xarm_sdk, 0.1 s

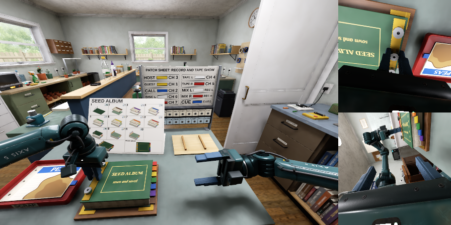R 369 -108 149, -3 100 -6, -1 -6 -100, 96. L 415 251 84, 1 0 -100, 7 100 0, 19. Base. Camera 120 -3 473, 90 -4 -43, -4 -100 0
right.set_servo_cartesian([369.1, -108.4, 149.2, -93.7, 0.5, 1.8])
right.set_gripper_position(744)
left.set_servo_cartesian([415.3, 250.9, 83.9, 179.9, 0.4, 176.1])
left.set_gripper_position(146)
base.move(0.0, 0.0, 0.0)

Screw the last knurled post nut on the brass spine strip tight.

right.set_servo_cartesian([370.1, -109.1, 149.1, -93.6, 0.5, 1.7])
left.set_servo_cartesian([418.8, 247.5, 84.0, 179.7, 1.4, 145.5])
left.set_gripper_position(108)
base.move(-0.1, -0.2, 0.0)
